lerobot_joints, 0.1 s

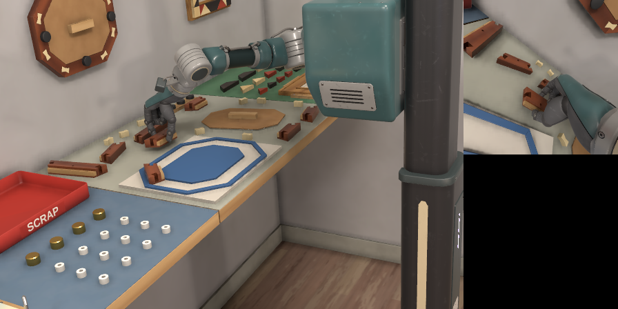R joints 64 32 -73 104 31 -83 71, 587 -34 31, 5 0 -100, 100 -5 5, 17, tips 15 25 124, 15 71 125, 6 43 69, -10 40 61, -21 40 55. Torso joints 676. Base. Camera -379 1159 577, 50 -78 -38, -86 -50 -9
{"j1.pos": 63.8, "j2.pos": 32.0, "j3.pos": -73.5, "j4.pos": 104.2, "j5.pos": 31.1, "j6.pos": -83.2, "j7.pos": 70.6, "grip.pos": 18, "thumb_x.pos": 15.3, "thumb_y.pos": 25.0, "thumb_z.pos": 124.1, "index_x.pos": 14.8, "index_y.pos": 70.7, "index_z.pos": 125.3, "middle_x.pos": 6.5, "middle_y.pos": 43.5, "middle_z.pos": 69.1, "ring_x.pos": -9.9, "ring_y.pos": 40.0, "ring_z.pos": 61.3, "little_x.pos": -20.9, "little_y.pos": 39.8, "little_z.pos": 55.3, "t1.pos": 675.7, "forward.pos": 0.0, "left.pos": 0.0, "turn_left.pos": 0.0}

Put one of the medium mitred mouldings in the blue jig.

{"j1.pos": 66.6, "j2.pos": 32.5, "j3.pos": -72.8, "j4.pos": 106.3, "j5.pos": 34.7, "j6.pos": -84.4, "j7.pos": 68.7, "grip.pos": 2, "thumb_x.pos": 16.3, "thumb_y.pos": 39.0, "thumb_z.pos": 121.0, "index_x.pos": 16.4, "index_y.pos": 56.2, "index_z.pos": 122.2, "middle_x.pos": 6.5, "middle_y.pos": 43.5, "middle_z.pos": 66.1, "ring_x.pos": -9.9, "ring_y.pos": 40.0, "ring_z.pos": 58.3, "little_x.pos": -20.9, "little_y.pos": 39.8, "little_z.pos": 53.3, "t1.pos": 675.0, "forward.pos": -0.1, "left.pos": -0.1, "turn_left.pos": 0.0}
